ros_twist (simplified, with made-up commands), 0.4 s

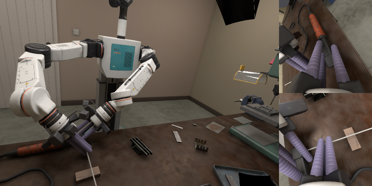R 759 -360 28, 22 63 -74, 81 30 50, 8. L 681 -395 28, 9 -78 -62, -83 28 -48, 31. Camera 1195 -441 432, -81 48 -35, 46 88 14

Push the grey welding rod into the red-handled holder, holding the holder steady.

right_twist: {linear: {x: -0.019, y: 0.001, z: -0.002}, angular: {x: 0.00, y: 0.00, z: 0.00}}
right_gripper: {position: 0.000}
left_twist: {linear: {x: 0.000, y: 0.000, z: 0.000}, angular: {x: 0.00, y: 0.00, z: 0.00}}
left_gripper: {position: 0.000}
